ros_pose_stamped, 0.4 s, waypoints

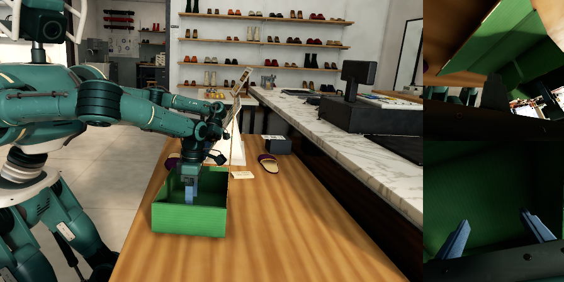R 504 -30 66, 1 -1 -100, 5 -100 1, 80. L 479 294 92, -17 -60 -78, 60 -69 41, 0. Base. Camera 675 -894 484, -13 96 -26, 99 15 5
right_pose: {position: {x: 0.5037, y: -0.0299, z: 0.0664}, orientation: {x: 1.000, y: 0.024, z: 0.003, w: 0.003}}
right_gripper: {position: 0.0802}
left_pose: {position: {x: 0.4795, y: 0.2937, z: 0.0921}, orientation: {x: 0.903, y: 0.274, z: -0.178, w: 0.280}}
left_gripper: {position: 0.0000}
base: {forward: 0.0000, left: 0.0000, turn_left: 0.000}

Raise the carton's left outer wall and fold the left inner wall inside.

right_pose: {position: {x: 0.5024, y: -0.0292, z: 0.0040}, orientation: {x: 1.000, y: 0.024, z: 0.003, w: 0.001}}
left_pose: {position: {x: 0.4792, y: 0.3476, z: 0.0771}, orientation: {x: 0.977, y: 0.135, z: -0.041, w: 0.161}}
left_gripper: {position: 0.0001}
base: {forward: 0.0000, left: 0.0001, turn_left: 0.000}
